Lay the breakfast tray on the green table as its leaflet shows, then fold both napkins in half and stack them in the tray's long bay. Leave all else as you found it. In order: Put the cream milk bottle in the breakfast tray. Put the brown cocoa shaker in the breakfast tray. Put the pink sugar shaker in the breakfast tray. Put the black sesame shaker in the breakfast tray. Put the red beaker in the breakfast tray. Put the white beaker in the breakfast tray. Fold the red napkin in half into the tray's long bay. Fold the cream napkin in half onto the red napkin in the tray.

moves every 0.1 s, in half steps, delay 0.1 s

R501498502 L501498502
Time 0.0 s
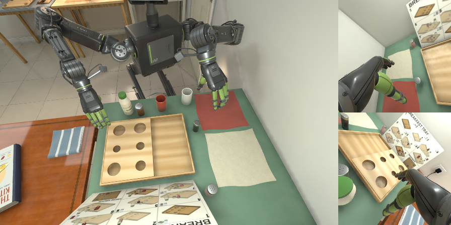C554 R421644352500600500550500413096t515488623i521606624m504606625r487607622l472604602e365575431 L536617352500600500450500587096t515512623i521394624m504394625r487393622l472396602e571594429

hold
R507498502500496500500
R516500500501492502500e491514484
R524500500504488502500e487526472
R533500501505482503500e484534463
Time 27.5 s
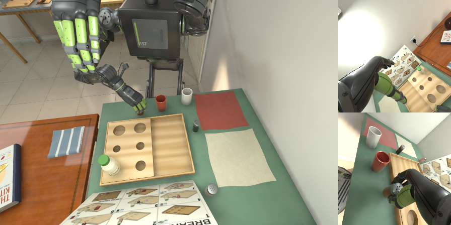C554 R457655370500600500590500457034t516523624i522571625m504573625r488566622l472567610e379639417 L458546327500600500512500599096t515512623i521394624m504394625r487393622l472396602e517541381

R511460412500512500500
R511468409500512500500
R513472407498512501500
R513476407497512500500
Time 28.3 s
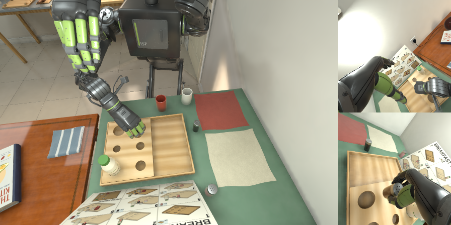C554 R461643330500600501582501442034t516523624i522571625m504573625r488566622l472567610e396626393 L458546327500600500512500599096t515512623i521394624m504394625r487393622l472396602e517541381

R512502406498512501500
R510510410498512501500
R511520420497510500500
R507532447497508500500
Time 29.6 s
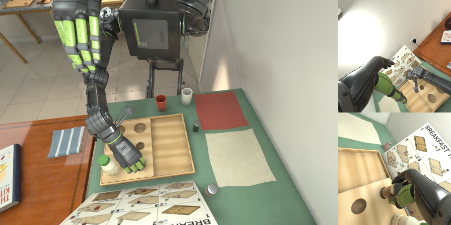C554 R465651301500600500573500432034t515523624i522571625m504573625r488566622l472567610e415615383 L458546327500600500512500599096t515512623i521394624m504394625r487393622l472396602e517541381

R503508503
R503508503
R503508503
R503508503
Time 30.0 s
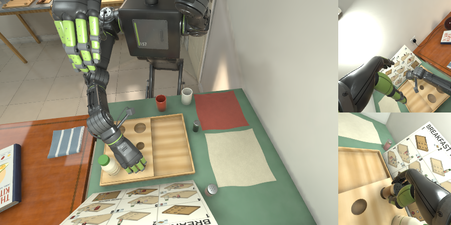C554 R465652301500600500573500432034t515523624i522571625m504573625r488566622l472567610e416615383 L458546327500600500512500599096t515512623i521394624m504394625r487393622l472396602e517541381

R503510503
R500510503
R500508503
R500508503
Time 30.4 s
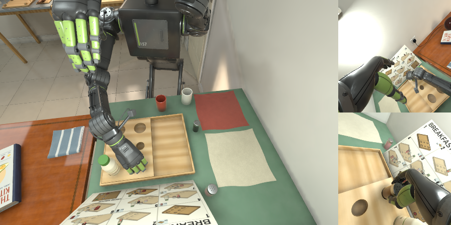C554 R465655301500600500573500432034t515523624i522571625m504573625r488566622l472567610e416616384 L458546327500600500512500599096t515512623i521394624m504394625r487393622l472396602e517541381

R500508503
R500508503
R501506502
R501508502
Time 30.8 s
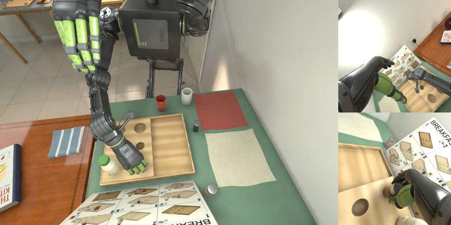C554 R465658301500600500573500432034t515523624i522571625m504573625r488566622l472567610e416618384 L458546327500600500512500599096t515512623i521394624m504394625r487393622l472396602e517541381

R500508503
R500508503
R500508503
R500510503t503523493i498485496
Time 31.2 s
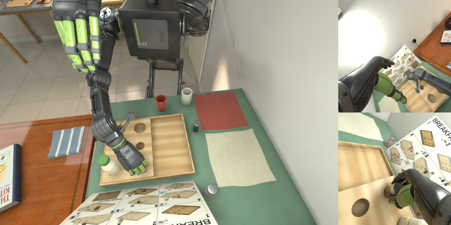C554 R465660301500600500573500432034t515523624i522571625m504573625r488566622l472567610e417618384 L458546327500600500512500599096t515512623i521394624m504394625r487393622l472396602e517541381

R500508503
R501502502
hold
R500502503
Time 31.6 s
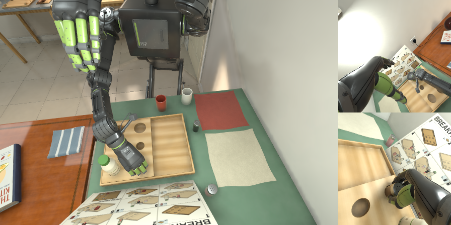C554 R465661301500600500573500432034t516523624i521571625m504573625r488566622l472567610e417619385 L458546327500600500512500599096t515512623i521394624m504394625r487393622l472396602e517541381

hold
Rt501518496i500488498m500493499 L503502500t500495501i500505501m500506500r500506500l500504502
R500502503500502500500t500506499i500496499m500498499 L519520492t500489501i500512501m500512500r500512500l500509505
R500502503500506500500t500499500i500501500m500501500r500501500l500501500 L540540482t500488501i500514501m500512500r500512500l500508504
R500502503500506500500t500497500i499503500m500503500r500504500l500504500 L559558471500498500500t500487500i500512500m500512500r500512500l500506503
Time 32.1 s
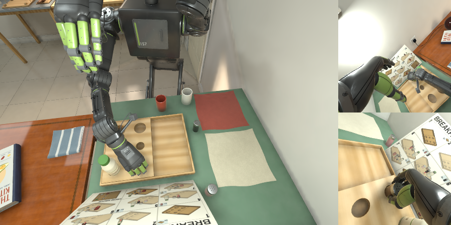C554 R465661301500600500573500431034t516523624i521572626m504573626r488566622l472567610e417619385 L459548326500600500512500599092t515507624i521400626m504399625r488399622l472400604e519542380

R500496503501506502500t500495500i499505500m500505500r500506500l500506500 L568566466t500496500i500501500m500501500r500506500l501505502
R500470503t500485500i500514500m500514500r500515500l499520500 L571570466500498500500t500482500i500508500m500506500r500507500l501507502
R497442508t499487501m500511500l500518500 L569570467t500496500i500504500m500505500l500503501
R482428528t499491501i500508500m500506500r500513500 L571570469500498500500i500504500m500505500l500504501
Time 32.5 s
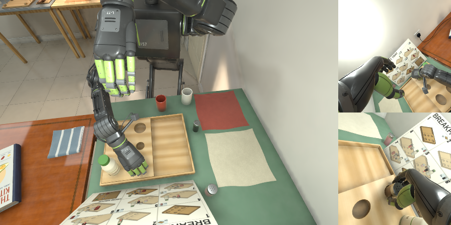C554 R465660301500600501570501429047t516517624i521578626m504580625r488573622l472576610e417619385 L473562319500600500511500599071t515495625i521410626m504408625r488410622l473408608e536552372

R466432553t499498500i500501500 L569570467t500496500i500503500m500502500e570548493
R453448571500502500500l500501499 L566570467500498500500t500502500i500499500m500501500l500502501e563546496
R447462582l500502499 L566570467e560548499
R442474586l500502499 L568572466500498500500i500499500e557548502
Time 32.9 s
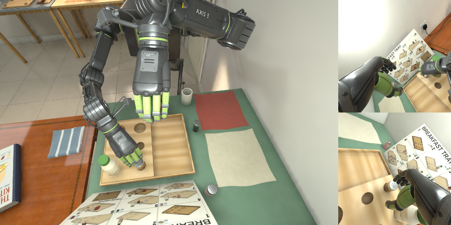C554 R459646310500600499569500428063t515508624i521586626m504586625r487585622l472588610e404621388 L489578311500600500510500600059t515488625i521416626m504413625r488413622l472412609e551563370

R442480586l500502499 L569572464
R441484588 L568572463500498500500l500499500
R439486586503500500500 L568570463
R438488584503502500500 L565572463500498500500l501500500
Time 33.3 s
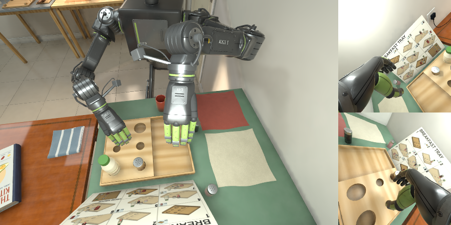C554 R446641328500600499569499428062t515508624i521586626m504586625r488586622l473586610e388627398 L504595303500600500509500600063t515492625i521414626m504414625r488413622l472411609e563573371

R438488584 L564572461
R436488586 L563572460
R436490586 L563572460498498501500
R438488584 L560574459l499500500e515534505
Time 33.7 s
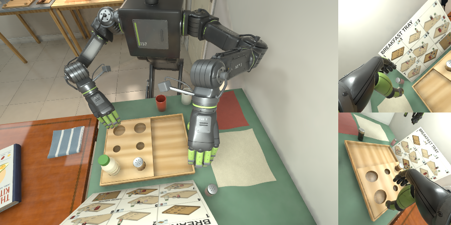C554 R433639346500600499568500427062t515508624i521586626m504586625r488586622l473585610e373629412 L518611294500600501508499600063t515492625i521414626m504414625r488413622l473411609e569582373

R438486582 L559576458e507530502
R446484570500502500500 L555578456499498498500e496532498
R459488556 L549584456500496500500e485534492
R478490532e476484534 L539582456
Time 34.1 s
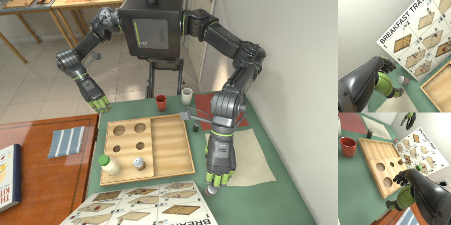C554 R420636363500600499568500426062t515508624i521586626m504586625r488586622l473585610e361627429 L531628284500600501507499600063t515492625i521414626m504414625r488413622l473413610e571590374

R492496512e489486512 L530582464l500498499
L518568474497498500500
L505554488l500498499
L500526497l500499499
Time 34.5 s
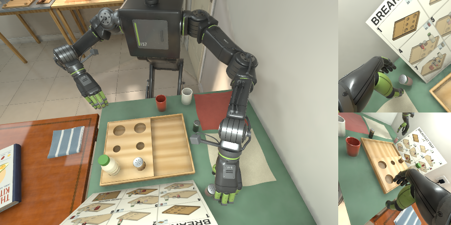C554 R417635367500600499567500426062t515508624i521586626m504586625r488586622l473585610e357624433 L538646276500600501505499600063t515492625i521414626m504414625r488413622l473414610e566596372

L500506503
Ll500499499
Ll500499500
hold
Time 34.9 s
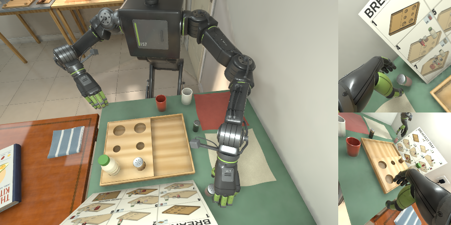C554 R417635367500600500567500426062t515508624i521586626m504586625r488586622l473585610e357624433 L538650276500600500505500600063t515492625i521414626m504414625r488413622l474417611e566598372

hold
R498498501 L500496503l499497499
L500494503l499497499
R498500501
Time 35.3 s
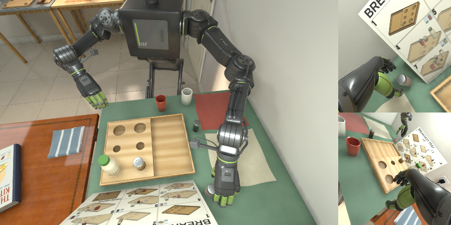C554 R417635367500600500567500426062t515508624i521586626m504586625r488586622l473585610e357624433 L538650276500600500505500600063t515492625i521414626m504414625r488413622l474416611e566598372

Ll500499499
R500498503
hold
L498506501t500496500i500501500m500501500r500504500l498497498
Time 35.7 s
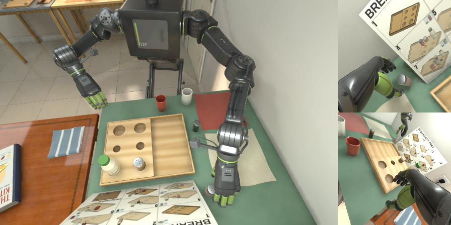C554 R416635367500600500567500426062t515508624i521586626m504586625r488586622l473585610e357624433 L538649276500600500505500600063t515492625i521414626m504414625r488413622l474418611e566598372

L497522500t501482498i500508499m500505499l498497498
L497536500t500494500i500503500m500502500l498497498
L498542501t501479497i500512499m500508499l499497498
L501540502t499508500i500499500m500501500l499497498
